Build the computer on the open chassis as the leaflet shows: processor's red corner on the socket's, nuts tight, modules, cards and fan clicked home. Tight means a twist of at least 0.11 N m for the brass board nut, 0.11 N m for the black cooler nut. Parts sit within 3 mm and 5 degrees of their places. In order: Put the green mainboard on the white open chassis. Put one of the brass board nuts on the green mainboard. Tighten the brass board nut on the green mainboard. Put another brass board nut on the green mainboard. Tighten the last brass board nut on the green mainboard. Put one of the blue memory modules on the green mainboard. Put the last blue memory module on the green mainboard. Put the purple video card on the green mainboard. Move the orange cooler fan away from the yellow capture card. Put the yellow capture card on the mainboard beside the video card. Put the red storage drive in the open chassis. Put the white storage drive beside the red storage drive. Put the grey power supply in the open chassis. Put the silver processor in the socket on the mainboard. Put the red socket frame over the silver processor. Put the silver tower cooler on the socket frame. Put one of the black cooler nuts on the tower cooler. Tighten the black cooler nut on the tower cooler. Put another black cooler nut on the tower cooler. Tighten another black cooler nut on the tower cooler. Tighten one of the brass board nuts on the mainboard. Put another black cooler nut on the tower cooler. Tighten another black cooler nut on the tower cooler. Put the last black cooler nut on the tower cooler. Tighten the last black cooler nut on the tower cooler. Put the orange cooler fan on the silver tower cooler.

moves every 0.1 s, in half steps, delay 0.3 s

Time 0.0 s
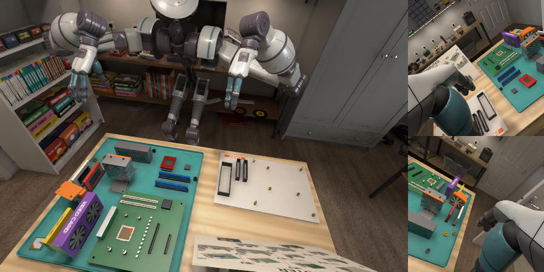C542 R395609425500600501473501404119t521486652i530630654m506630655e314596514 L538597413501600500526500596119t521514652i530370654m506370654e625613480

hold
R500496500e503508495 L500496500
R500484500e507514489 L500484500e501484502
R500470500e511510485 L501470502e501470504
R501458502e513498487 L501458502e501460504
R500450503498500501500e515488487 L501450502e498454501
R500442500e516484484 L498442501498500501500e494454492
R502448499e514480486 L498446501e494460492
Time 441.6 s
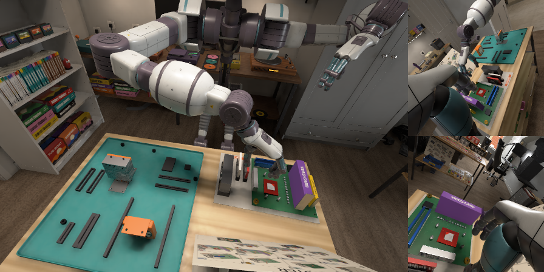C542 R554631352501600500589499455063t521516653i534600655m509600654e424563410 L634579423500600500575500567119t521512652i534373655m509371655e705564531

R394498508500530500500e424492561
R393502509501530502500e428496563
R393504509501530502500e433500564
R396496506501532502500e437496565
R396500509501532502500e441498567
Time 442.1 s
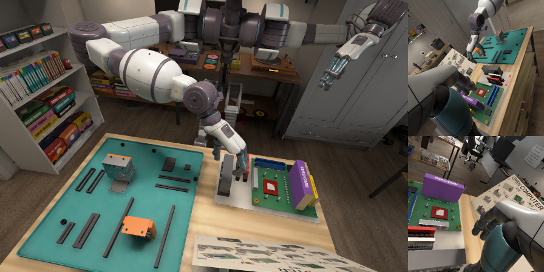C542 R528631354501600500575499434063t521516653i534600655m509600654e406561422 L635579423500600500575501567119t521512652i534373655m509371655e705564531

R396500509501530502500e446498569
R396502509501530502500e448500569
R394500508501530502500e453500568
R394500508501530502500e456500568
R394498508501532502500e460498567
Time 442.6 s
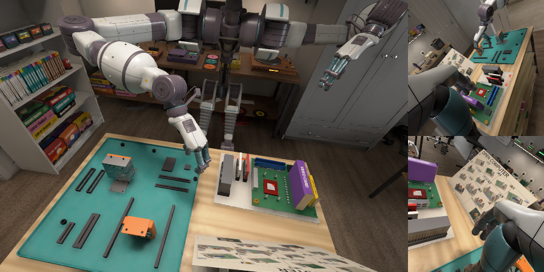C542 R500631357501600500552500415063t521516653i534600655m509600654e389561441 L634579423500600500575500567119t521512652i534373655m509371655e705564531

R396500509500532503500e464498566
R394500508500530503500e467500567
R394500508500530500500e471500566
R394502508501530502500e473502564
R394502508500530503500e478500560
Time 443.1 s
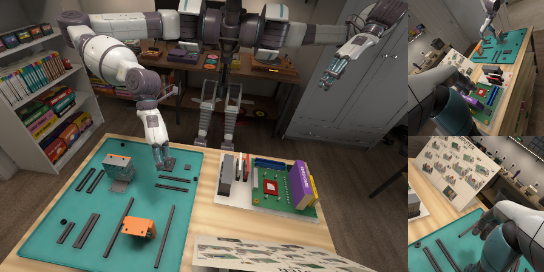C542 R471631359501600501525500403063t521516653i534600655m509600654e377561460 L634579423500600500575500567119t521512652i534373655m509371655e705564531

R399506507501530502500e483500551
R413510508501526502500e486500543
R429512505498522501500
R450512503498516501500
R473516502501508502500
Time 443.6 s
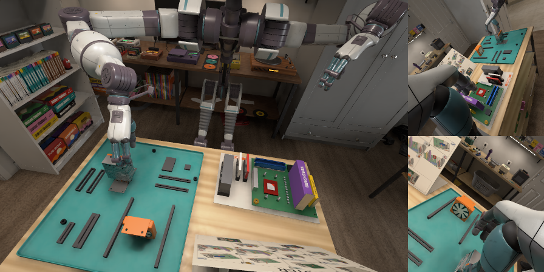C542 R442631361501600501497501400063t521516653i534600655m509600654e371561477 L634579423500600500575500567119t521512652i534373655m509371655e705564531

R489508499
R497502500
hold
R501500502
R500504500
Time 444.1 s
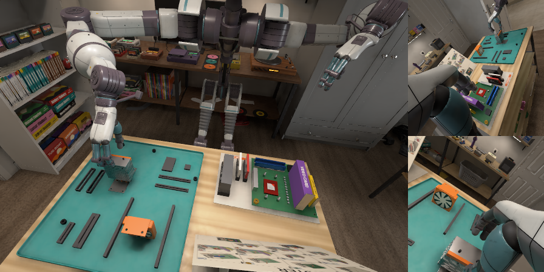C542 R430635362500600501485501401063t521516653i534600655m509600654e369562482 L634579423500600500575500567119t521512652i534373655m509371655e705564531

R500516500
R502528499
R502538499
R502540499
R500534500
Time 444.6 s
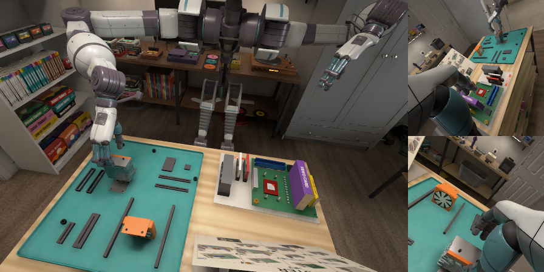C542 R430637362500600501485501401063t521516653i534600655m509600654e369563482 L634579423500600500575500567119t521512652i534373655m509371655e705564531

R500524500
R500512500
hold
hold
hold
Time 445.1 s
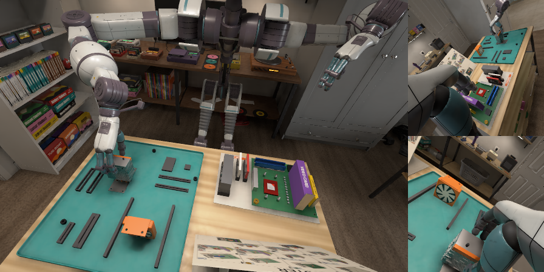C542 R431645362500600501485501401063t521516653i534600655m509600654e369566481 L634579423500600500575500567119t521512652i534373655m509371655e705564531

Rt500506500i500496500m500497500
R500498500t500508500i500495500m500495500
Rt500507500i500495500
Rt500505500i500494500m500495500
Rt500504500i500494500m500495500
Ri500494500m500495500
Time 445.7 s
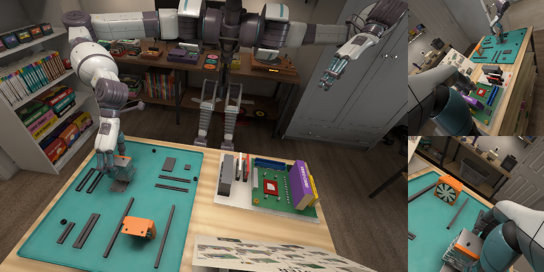C542 R431645362500600501485501401054t521522653i534596655m509597654e369566481 L634579423500600500575500567119t521512652i534373655m509371655e705564531

Rt500504500i500493500m500495500
Rt500504499i500498499m500495500
Rt500499500m500495500
Rt501511498i499492498m500496499
R500500500t502524495i498486498m499491497
Rt503534490i498482496m499487495
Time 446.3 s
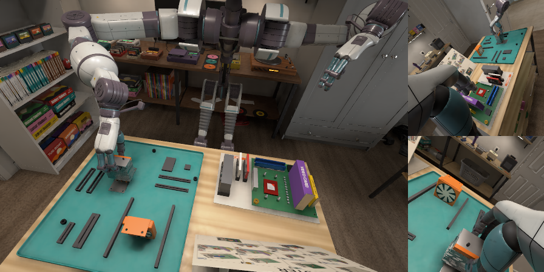C542 R431645362500600501485501401042t521526654i534589655m509589654e369566481 L634579423500600500575500567119t521512652i534373655m509371655e705564531

R500494500m499487495
R500482500t503534490i498481495m500485495
R500472500e498488504
R500470500e500484500
R500476500
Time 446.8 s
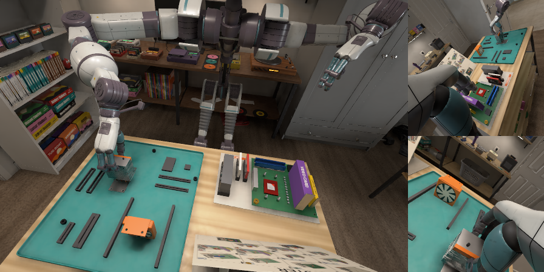C542 R431645362500600501485501401039t521528653i534587655m509588654e369566481 L634579423500600500575500567119t521512652i534373655m509371655e705564531

R500488500
hold
hold
hold
R501478502
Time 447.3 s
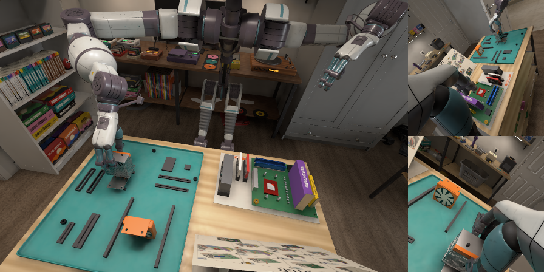C542 R431640362500600501485501401039t521528653i534587655m510588654e369563481 L635579423500600500575500567119t521512652i534373655m509371655e705564531

R506456501
R517430499
R534416500
R558412498500502500500e508472470
R578426497e516472450
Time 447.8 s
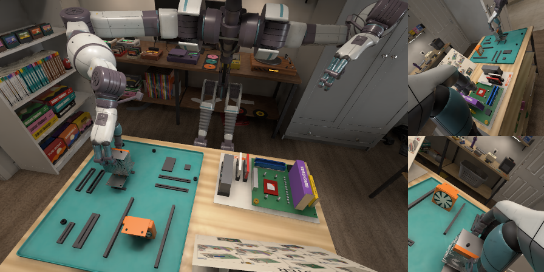C542 R431634361500600501485501401039t521528653i534587655m510588654e369562482 L634579423500600500575500567119t521512652i534373655m509371655e705564531

R596446496e523478434
R605464495t505533490e530484423
R610482497e533486421
R611488496e542490413
R612496497e546492412
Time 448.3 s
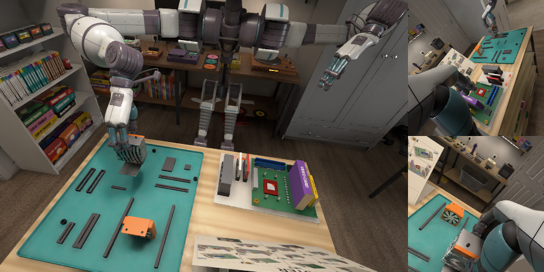C542 R450616361500600500484500401039t521528653i534587655m510588654e372556472 L634579423500600500575500567119t521512652i534373655m509371655e705564531

R611498496500502500500e551492411
R611496496e556490411
R611502499e562496412
R611494496e569492414
R610496497e576494416
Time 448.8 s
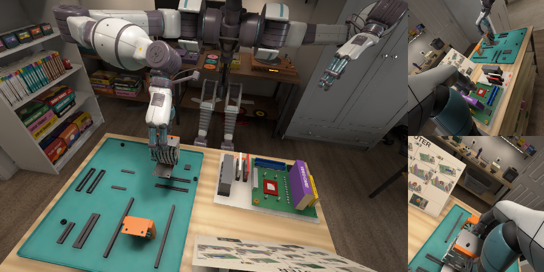C542 R480614360500600500483500401039t521528653i534587655m510588654e384554449 L634579423500600500575500567119t521512652i534373655m509371655e705564531

R610498497e577496420
R611500496e584496422
R612498497499502498500e589496426
R612496497e591496431
R611498499e595498436
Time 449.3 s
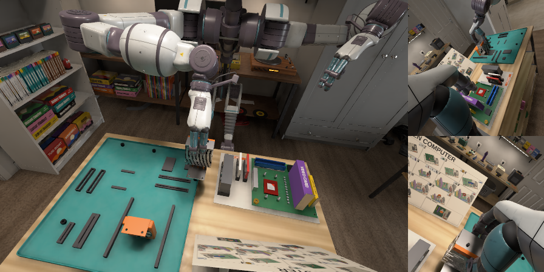C542 R510614359500600501483500401039t521528653i534587655m510588654e403553426 L634579423500600500575500567119t521512652i534373655m509371655e705564531

R610496497e597496442
R610498497500500500500e601498447
R610498497e604500452
R610502497e606502458
R610504497e610504463
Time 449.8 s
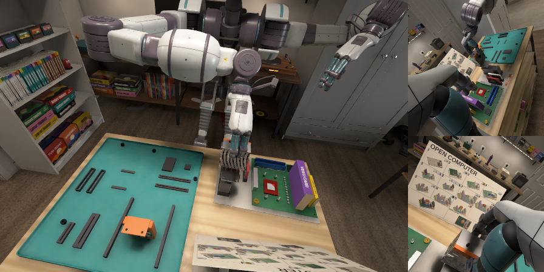C542 R540614358500600500482500402039t521528653i534587655m510588654e428552407 L634579423500600500575500567119t521512652i534373655m509371655e705564531

R608512498499502498500e606510468
R605520498e602514475
R588530497e590520482
R568544498e569526489
R538556499e542532494
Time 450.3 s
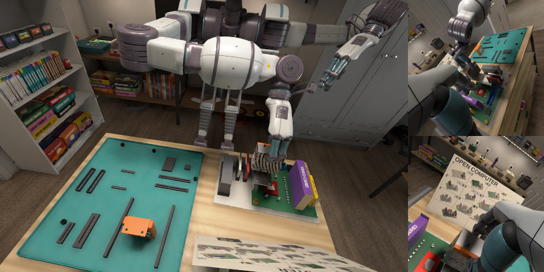C542 R570616357500600501481501402039t521528653i534587655m510588654e457553396 L635579423500600500575500567119t521512652i534373655m509371655e705564531

R516556500e519532497
R500546500e504528499
R497530500e500518500
R498514501
hold
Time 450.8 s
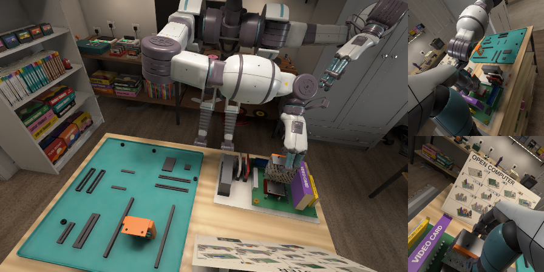C542 R583630356500600500481500402039t522528653i534587655m510588654e473560393 L635579423500600500575500567119t521512652i534373655m509371655e705564531

hold
hold
hold
R498502501
R498508501
R498510501
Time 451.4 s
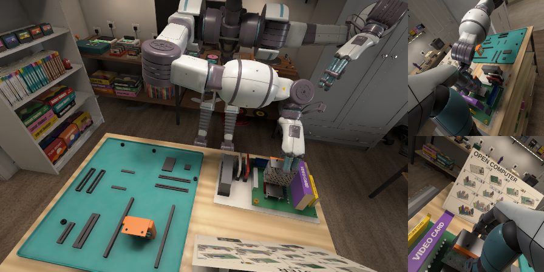C542 R583633356500600500481500402039t522528653i534587655m510588654e473563393 L635579423500600500575500567119t521512652i534373655m509371655e705564531

R498508501
R500508503
R500510503
R500510500
R500508500
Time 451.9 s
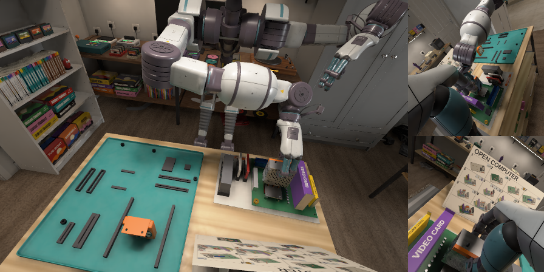C542 R582635356500600500481500402039t521528653i534587655m510588654e473564393 L635579423500600500575500567119t521512652i534373655m509371655e705564531

R500506500
R500504500
hold
hold
R500500500t504526493i498486497m499488496
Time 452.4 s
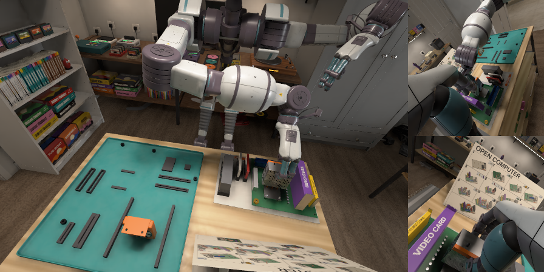C542 R582638357500600500481500402039t522528653i534587655m510588654e473566394 L635579423500600500575500567119t521512652i534373655m509371655e705564531

Rt501509498i499495499m500496499
Rt500499500i500501500m500501500
hold
Ri500501500m500501500
Rt500500499i500501500m500501500
Rt500498500i500503500m500503500
Rt500494500i500507500m500507500
Rt500491500i500508500m500509500
Rt500494500m500505500
Ri499502500
Rm499499500
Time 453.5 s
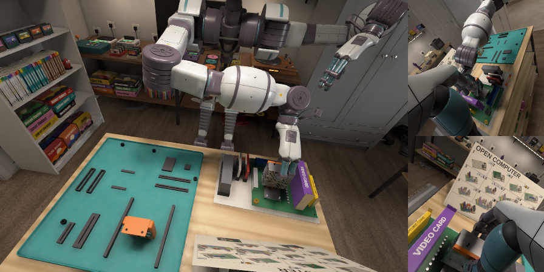C542 R582638357501600500481500402048t521524653i534592655m510592654e473567394 L634579423500600500575500567119t521512652i534373655m509371655e705564531

Rt500501500
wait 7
R500498500
R500486500
R500472500e502478499
R500468500
R500474503
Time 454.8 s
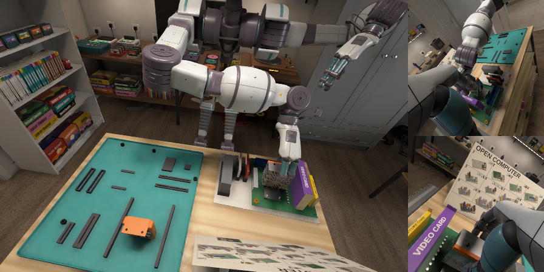C542 R582638357501600500481500402058t521519653i533597655m509597655e473567394 L634579423500600500575500567119t521512652i534373655m509371655e705564531

hold
R500496500
hold
hold
hold
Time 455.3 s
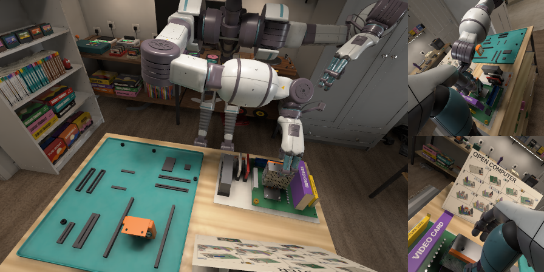C542 R582632357501600500481500402058t521519653i533597655m509597655e472563393 L634579423500600500575500567119t521512652i534373655m509371655e705564531

Rt500497501i499505501m500495498
Rt500487502i496516502m498475485
Rt500477501i494526500m498465466
Rt500473498i492522498m500465449
Rt500480497i492516496m500481455
Rt500489497i496508497m500492477
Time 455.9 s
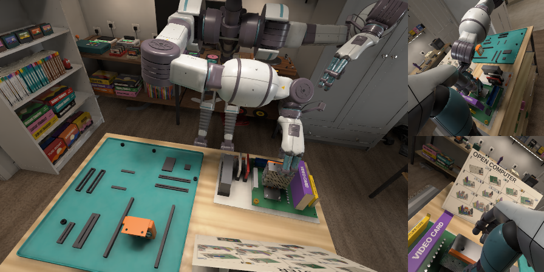C542 R582632357501600500481500402063t521511655i531608657m508581646e472563393 L634579423500600500575500567119t521512652i534373655m509371655e705564531

Ri496506498m501498490
Rm501500496
hold
hold
Rm500500499
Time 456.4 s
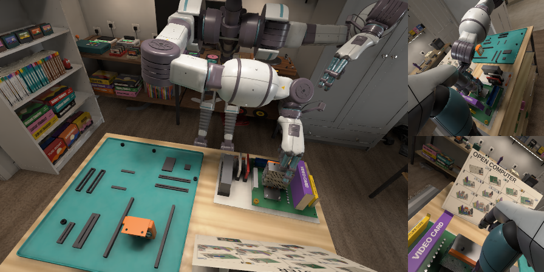C542 R582632357501600500481500402084t521487652i523628653m508554596e472563393 L634579423500600500575500567119t521512652i534373655m509371655e705564531

R500498500500498500500t500508502i500492502
R493486501t500511502i500489502
R481474505500494500500t500514501i500487501
R456470513500488500500t500513500i500489500
R429474521500480500500t500511500i500489500e412476516
R408480524502476499500t500510500i500489500e384478527
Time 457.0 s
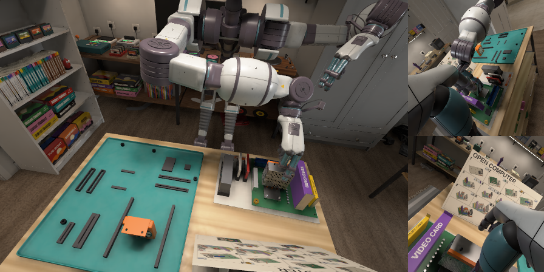C542 R581630357500600500482500402072t521495653i521620655m508555593e472562393 L635579423500600500575500567119t521512652i534373655m509371655e705564531

R398486528504472499500t500510500i500489500e369486537
R394494529504470499500t500511500i500489500e367494546
R395498530503470497500t500511500i500489500e367496556
R395500530503470497500t500510500i500489500e368498566
R395500530504470499500t500509500i501489500e370500575
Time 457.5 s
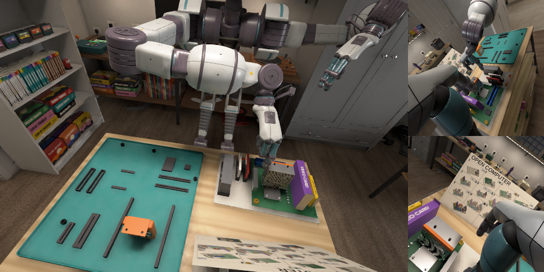C542 R560625363501600500504500400047t521512653i521603655m508554593e447557399 L634579423500600500575500567119t521512652i534373655m509371655e705564531

R392500530504472499500t500509500i501489500e376498583
R394500529503472497500t500509500i501489500e381498592
R395502530503470497500t500510500i500495500e387500599
R394500529502470499500t500505500e395496606
R394500529503470497500t501506498i501492498m500500499e405498611
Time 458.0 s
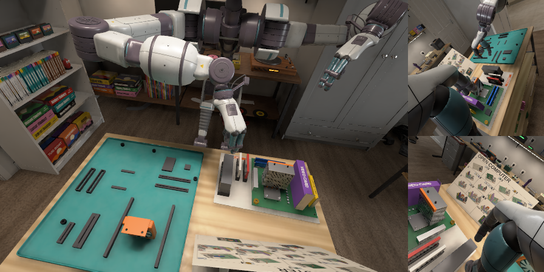C542 R532624372502600502531502405024t521526653i522586655m508554593e412556417 L634579423500600500575501567119t521512652i534373655m509371655e705564531

R395498530503470497500t500499500i500499500m500500501e415498613
R394500529503472497500t500502500i500499500m500500501e427498613
R394504529503472497500t501507499i501495499m500500499e435502612
R394500529503470497500t500500501i500501500m500500499e443502610
R394504529503470497500t499500500i500501500e452508608
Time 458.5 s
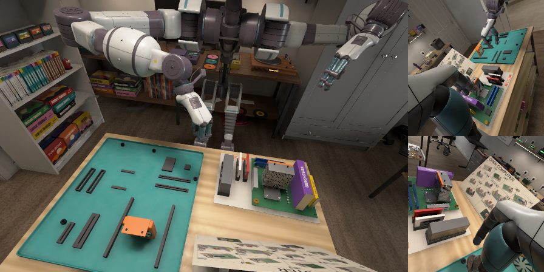C542 R504624380502600504556502417012t522534653i523579654m508554593e386555446 L634579423500600500575500567119t521512652i534373655m509371655e705564531

R394498526503470497500t500506499i501495499m500500498e463506599
R394508529503470497500t499500500i500502501m500500501e469512594
R398524528503472497500i499502501e477518579
R401534525503474497500t500496501e482514569
R413558523503476497500
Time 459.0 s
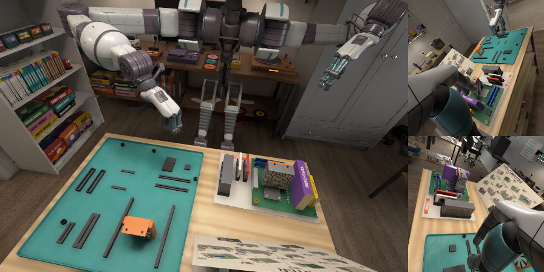C542 R476624388504600505577501436006t522539652i524576654m509554591e371557475 L634579423500600500575500567119t521512652i534373655m509371655e705563531

R427576519502480499500
R448594512503486500500
R464598507503490500500
R480590504
R490576503501498502500
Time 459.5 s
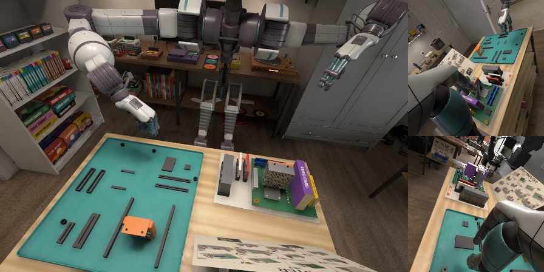C542 R453638395505600507589499454011t521536653i523580655m509554593e367562493 L634579423500600500575500567119t521512652i534373655m509371655e705564531

R498554501e503510487
R501536502e503502487
R500516500
hold
hold
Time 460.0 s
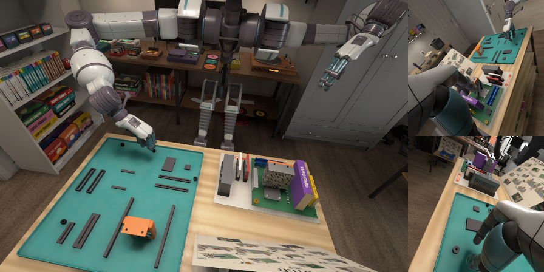C542 R449659396505600508590499457011t522536653i523580655m509554593e367568491 L634579423500600500575500567119t521512652i534373655m509371655e705564531

hold
R506510510
R515522521
R522534529
R523538530499498498500
R515536521
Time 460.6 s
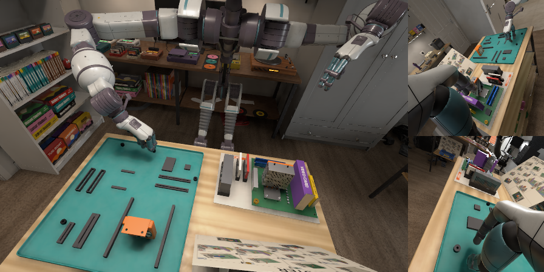C542 R449661397505600508590499457011t522536653i523580655m509554593e367568490 L634579423500600500575500567119t521512652i534373655m509371655e705564531

R505526509
R500516500
hold
R500500500
hold
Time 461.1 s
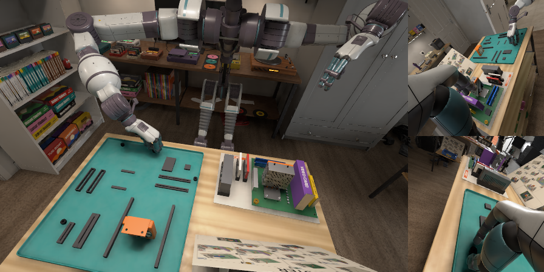C542 R454669402505600508591499458011t522536653i523580655m509554593e367570491 L634579423500600500575500567119t521512652i534373655m509371655e705564531

Rt499502500i500498500
Rt500505500i501494500
R500498500t500505500
Rt500505500i501494500
Rt500505500i501494500
Rt500501500i500499500
